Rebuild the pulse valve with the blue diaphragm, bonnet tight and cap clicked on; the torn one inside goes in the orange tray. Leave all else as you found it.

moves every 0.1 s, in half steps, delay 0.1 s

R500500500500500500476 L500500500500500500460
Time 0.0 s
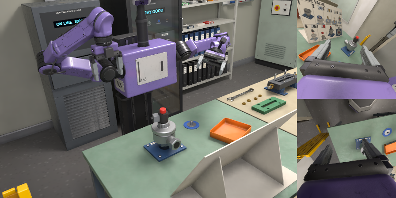C526 R452592489500600500585500553094e385580514 L560603521461517410410475535094e608603650

R504500505510502493500 L493490494502500499460
R510502511527506481500 L482474484506498495460
R519500518550512461500e492550482 L461466463512498488500
R526498523572516442500e485578478 L439468440518496483500
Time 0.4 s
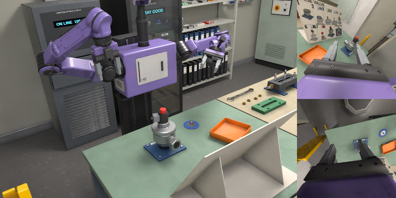C526 R454592491510599513586485549070e384583512 L558600519462521410409476533052e609596646

R531492523588518428500e478596486 L423478423524496480500
R532484521595518423500 L416488418528496478500
R533472518594518421500 L414494419531496477500
R534462515593518420500 L416498422530496475500
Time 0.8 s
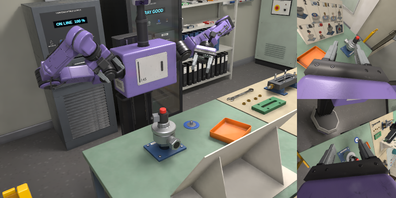C526 R460590495551564557570430516070e380599512 L544597505467540414406483528052e603571625

R534454506594522421500 L416502424533496476500
R531452495595526423500 L416506424533496476500
R526448479594534426500 L414508423536498477500
R522446468595540430500 L414508423534500478500
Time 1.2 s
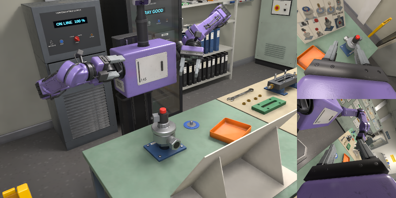C526 R465581495576497565530413461070e375615519 L529598491477561424403492523052e588556602

R519448451594548437500 L412510424533500480500
R517454437592556446500 L413510426532500483500
R512464422588566462500 L418516428529500487500
R507474411583572475500 L425522433525502488500
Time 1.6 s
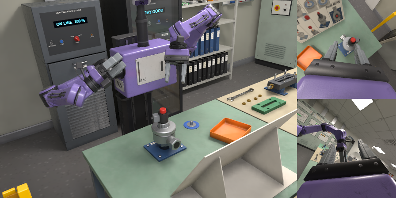C526 R468573484580444521484446418070e372630532 L514600477485577439402498522052e569555580

R504492403576574493500 L444532451516502492500
R500508401569572510500 L467538471509502496500
R497526402560568525500 L489534490
R493536409554562537500
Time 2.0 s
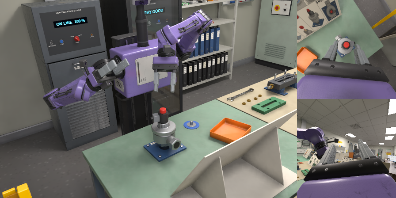C526 R468573466577449462447481417070e370634540 L506606470487583445403500523052e559559571

R490546421551552543500
R488550435546542547500e472376506 L502500499
R488554446544534548500e485388496 L500500500
R490562454547526553500e494408483
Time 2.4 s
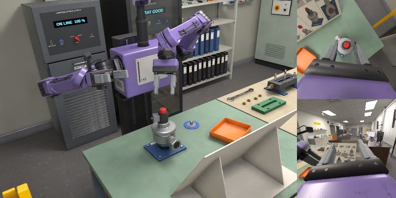C526 R466581454571484431429486431070e365616542 L506607470487583445403500523052e559559571

R490570460551522558500
R489576472555514563500
R486574484559508561500
R485570496564502558500
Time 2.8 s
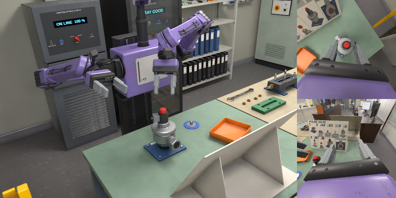C526 R464594447560532427428482433070e367605534 L506607470487583445403500523052e559559571

R484564503567498555500
R484556512571494549500
R486548517570492542500
R490540520560494530500
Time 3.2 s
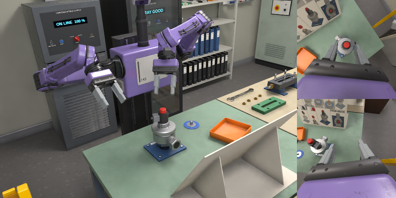C526 R461604449546574451435491425070e375604517 L506607470487583445403500523052e559559571

R494532516545496521500
R495520509525500511500
hold
hold
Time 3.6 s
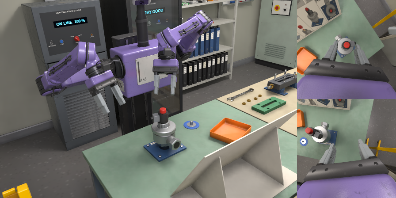C526 R460609451539586469437501423070e380604510 L506607470487583445403500523052e559559571

hold
hold
L493514485
L486530474
L484550470
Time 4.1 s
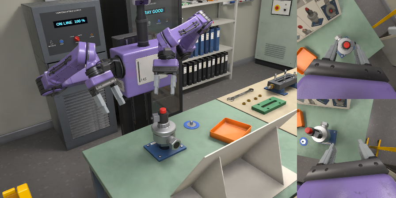C526 R460609451539587468437500423070e380604510 L505608469487583445403500523052e558561569

L489560476500502500500
L495554489
L499544498e498510492
L501528502
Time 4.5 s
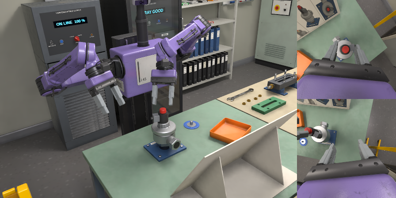C526 R460609451539587468436500423070e380604510 L503617465487583445403500524052e557565565

L500520500
hold
hold
hold
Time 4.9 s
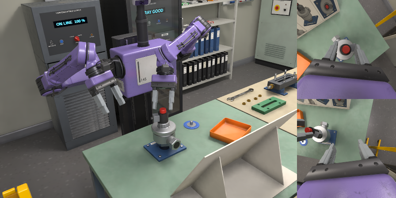C526 R460609451539586468436500423070e380604510 L503621465487583445403500524052e557565565

hold
hold
hold
L500500500500500500460
L501500502500500500460
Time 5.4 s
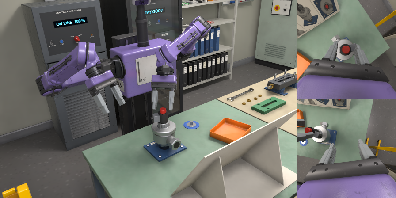C526 R460609451539587468436500423070e380604510 L503621465487583445403500524048e557565565

L501500502500500500460
L501500502500500500475
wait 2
R515500504500494500500 L501492502
R539504513501486502500 L501476502
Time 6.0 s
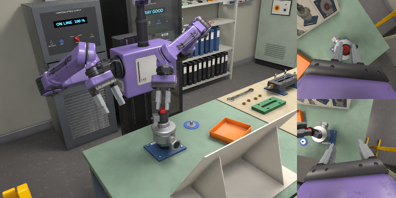C526 R460609451539587468436500423070e381604510 L503621465487583445403500524025e557565565

R563506522501474502500 L505458506
R577508528501464502500 L513444518500498500500
R580508531500458500500 L532454540500496500500
R578508530501456502500e536494468 L553468568500492500500
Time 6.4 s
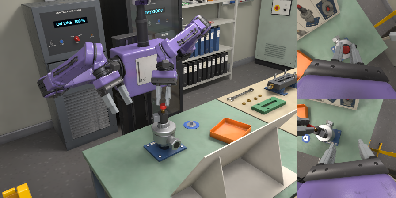C526 R471610455543587476450500413070e386605504 L505614467487583445403500523025e558562568

R574510527501456502500e538492467 L572482590500490500500
R573508528501456502500e541498465 L583492603502488499500
R573510528500458500500 L586502606502488499500
R570510527500458500500 L584510605503486501500
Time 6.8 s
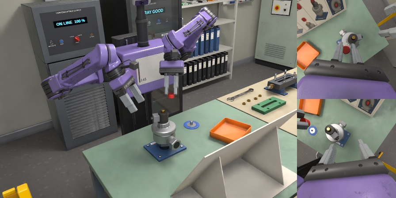C526 R484612460546588488475500403070e394604498 L517611482490582444402500517025e572554584

R569514525500458500500 L583520603503486501500e560482600
R572516526499456503500 L583526603502484499500e553488601
R575520529499456503500 L582536601502484499500e550496598
R575524529499460503500 L579546600502484499500e549504592
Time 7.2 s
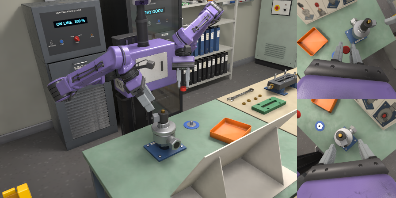C526 R497614464547588501502500400070e404604492 L531614500495582443400500509025e582551602

R562540524500468500500 L576560593504484498500e543512584
R537560514500480500500 L571574586504484498500e541518574
R515568504 L562588577502486499500e547534553
R503562501 L553600568502486499500e545538536
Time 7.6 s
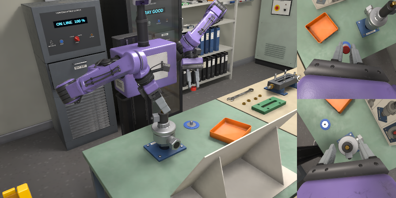C526 R507622468545589509520500402070e409607489 L545624517500582443400500499025e590555615

R500546500 L544612557502486499500
R501532502 L536622545502486499500
R500518500 L526622532500488500500
R497510499 L516618519500490500500
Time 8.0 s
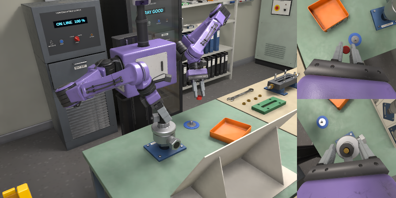C526 R507630468545589509520500402070e407610490 L552644526505583444400500491025e595560615

L508600512500492500500
L503578505
L502554504
L501534502
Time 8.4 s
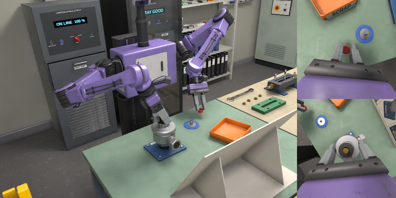C526 R507631468545589509520500402070e407610490 L554661528507583444401500487025e598566605

L501520502
hold
hold
hold
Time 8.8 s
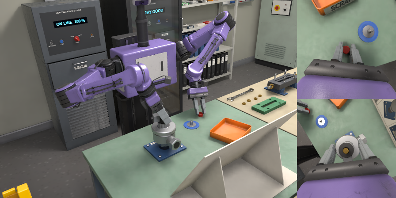C526 R507631468545589509520500402070e407610490 L554665528508583444401500487025e598567603

R500500500500500500460 L500502500500500500527
R500500500500500500460
R500500500500500500460
R500500500500500500490
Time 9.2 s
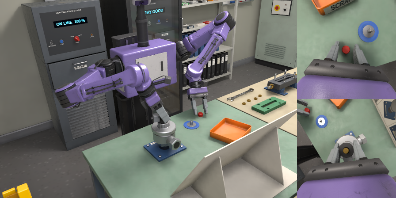C526 R507631468545589509520500402039e407610490 L554665528508583444401500487052e598567603

R500486500500500500490 L500488500
R500464500500500500490 L500466500
R500440500 L498436496502502499500
R500424500 L496412495503504501500
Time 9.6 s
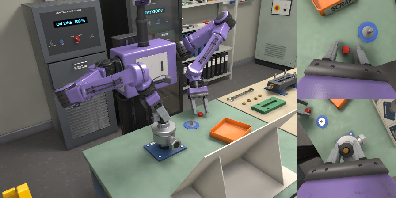C526 R507628468545589510520500402040e408608490 L554662528508583444401500487052e597564607

R496422500500504500500 L491396486503506501500
R485424500500508500500 L486392475503508501500
R461438501500518500500 L481398458503508501500
R429458500500530500500 L473410442504510500500
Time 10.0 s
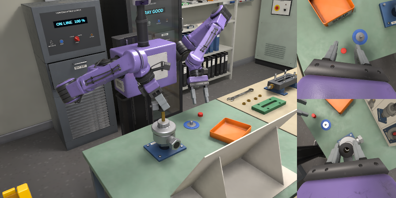C526 R505615468546589508517500401040e409603490 L552644525505583445400500490052e594558615

R408484501500538500500 L467428429504510500500
R401504500500542500500 L464450422
R408518501500544500500 L467470425500506500500
R419530500501544502500 L474486439500504500500
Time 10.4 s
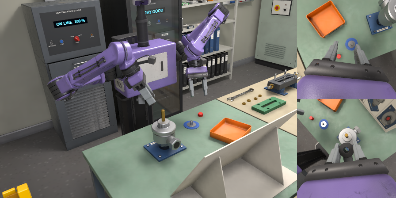C526 R490612468547588497494500400040e394604498 L547632513503585447400500495052e589556606

R428538500501544502500 L484494461
R434548500501544502500 L493498481
R440554499500544500500
R449560499500544500500
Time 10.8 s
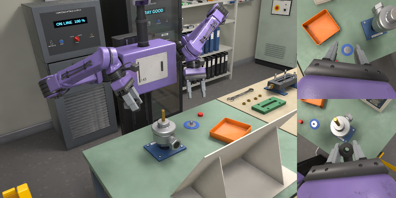C526 R477619468544588484467500406040e382605509 L544631506502585447400500497052e587556601

R456566500500544500500
R464570499500544500500
R469576499500544500500
R472578497500544500500
